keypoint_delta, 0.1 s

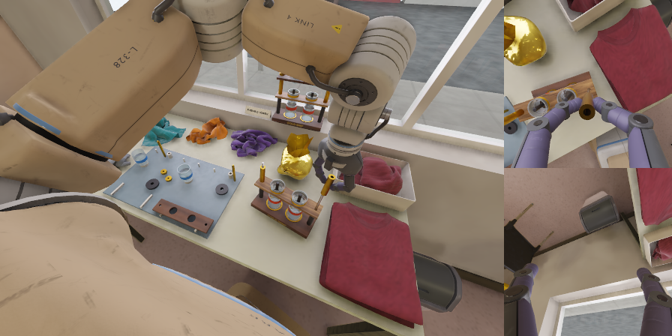R 602 256 20, 31 91 26, -63 0 77, 126, tips 0 -74 146, 0 74 147. L 192 381 292, 15 98 14, 63 2 -78, 10, tips 0 13 145, 0 -13 146. Base. Head 36 48. Camera 626, 0 74 67, 100 0 0

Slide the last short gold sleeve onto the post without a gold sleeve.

R500500500500500500500500500t500500500i500500500 L500504500493500508505501493t500484492i500526487 B500500500 E500500
